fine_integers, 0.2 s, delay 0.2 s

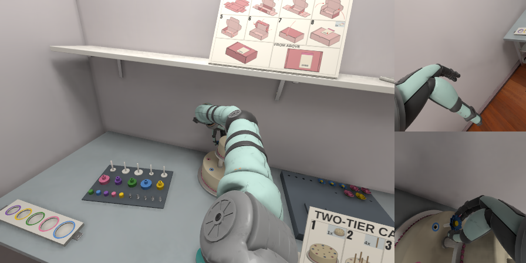R 240 -814 160, -18 10 -98, -46 -89 0, 30, tips 13 17 104, 20 60 105, 5 60 105. L 408 364 507, 0 0 -100, -100 0 0, 81, tips 13 10 103, 18 -89 104, 3 -90 105. Base. Head -66 27. Camera 76 -85 616, 32 -81 -48, -91 -41 8
24020,-81372,16019,-29853,7319,3142,3033,1269,1706,10410,1995,6022,10521,545,5978,10503,40820,36387,50661,-22181,22187,4,8060,1269,1034,10330,1781,-8905,10425,344,-8954,10524,0,0,0,-11494,4678

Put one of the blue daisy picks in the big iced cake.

24438,-81240,13980,-29855,7323,3145,2782,1276,1906,10379,1940,5903,10466,544,5948,10554,40813,36400,50660,-22182,22189,-3,8060,1269,1035,10330,1782,-8905,10425,344,-8954,10524,0,0,2,-11476,4678
